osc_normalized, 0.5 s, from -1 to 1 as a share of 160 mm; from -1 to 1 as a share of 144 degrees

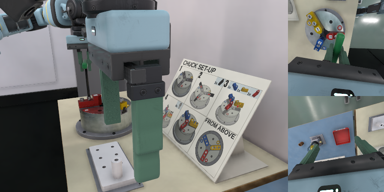R 312 -388 300, 0 0 -100, 0 100 0, 110. L 352 281 252, 0 -1 -100, -98 18 -1, 17. Base. Camera 255 -598 413, 34 89 -31, 93 -36 -2

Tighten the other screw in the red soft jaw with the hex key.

[0.000, 0.000, 0.000, 0.000, 0.000, 0.000, -1.00, -0.008, 0.003, -0.002, 0.001, -0.002, -0.440, 1.00, 0.000, 0.000, 0.000]
